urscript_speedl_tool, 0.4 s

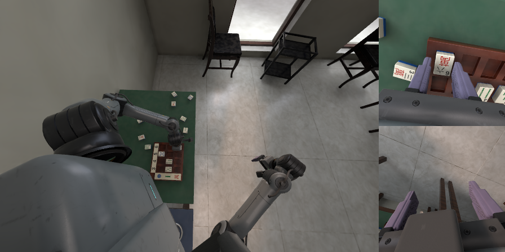R 384 710 33, 0 100 0, 51 0 -86, 94. L -78 875 187, 0 100 0, -5 0 -100, 39. Base. Head 59 69. Camera 928, 0 93 36, 100 0 0

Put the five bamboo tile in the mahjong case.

speedl(in_tool([0.000, 0.000, 0.000, 0.00, 0.00, 0.00]), a=5) # right
rq_move(0) # right
speedl(in_tool([0.012, -0.152, -0.021, 0.00, 0.00, 0.32]), a=5) # left
rq_move(117) # left
set_base([0.000, 0.000, 0.000])
set_head([0.00, 0.00])
